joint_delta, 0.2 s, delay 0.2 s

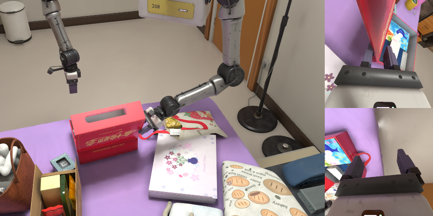R joints 29 79 -100 106 30 -33 -64, 189 -493 194, 5 -7 -100, -79 -62 0, 85. L joints 3 14 -52 87 13 -19 19, 377 -44 187, 54 -65 -53, -61 -74 29, 29. Torso joints 409. Base. Camera 1431 353 1243, -74 -21 -64, -29 96 3

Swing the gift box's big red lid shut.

R500500500500499500501500 L494513459566405455425499 B500500500
